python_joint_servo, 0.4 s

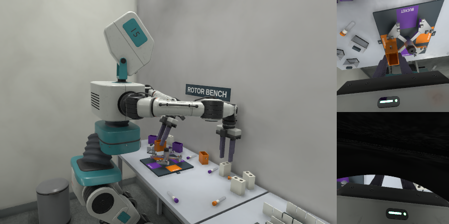R joints 93 50 -101 83 -87 82 -149, 528 -320 796, 0 0 -100, 2 -100 0, 48. L joints 91 16 -99 97 -66 85 -102, 313 16 809, -41 0 -91, 0 -100 0, 37. Torso joints 263. Base. Camera -306 -1068 1232, 52 84 -18, 85 -52 3
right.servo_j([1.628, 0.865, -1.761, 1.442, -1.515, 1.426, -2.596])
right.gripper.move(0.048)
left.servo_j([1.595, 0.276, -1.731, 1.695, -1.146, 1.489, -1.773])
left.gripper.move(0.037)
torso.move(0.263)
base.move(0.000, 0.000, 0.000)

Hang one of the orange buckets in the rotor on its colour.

right.servo_j([1.584, 0.851, -1.772, 1.425, -1.540, 1.385, -2.604])
left.servo_j([1.544, 0.269, -1.763, 1.676, -1.196, 1.451, -1.784])
left.gripper.move(0.031)
